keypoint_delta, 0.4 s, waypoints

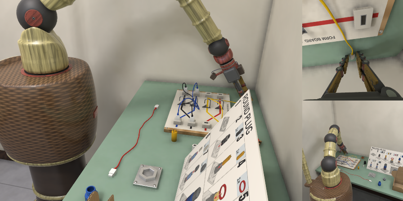R 425 503 1008, 52 84 -12, 29 -5 95, 27. Camera 531, 0 45 89, 100 0 0

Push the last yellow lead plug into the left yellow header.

R500501500507498525492501474
